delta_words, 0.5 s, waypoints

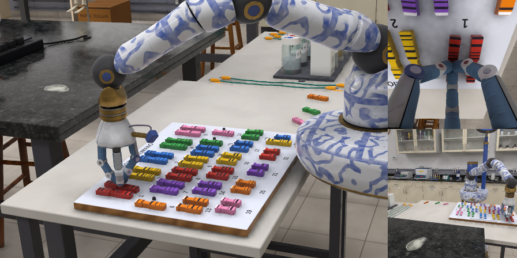R -199 612 1315, -1 100 1, -80 0 -60, 0, tips 0 -7 144, 6 3 144, -6 3 144. Base. Camera 1506, -2 35 93, 100 5 0

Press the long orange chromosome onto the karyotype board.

R right 1 up 25 tipaway 0 open 40t500480503i519511503m481511504 B500500500
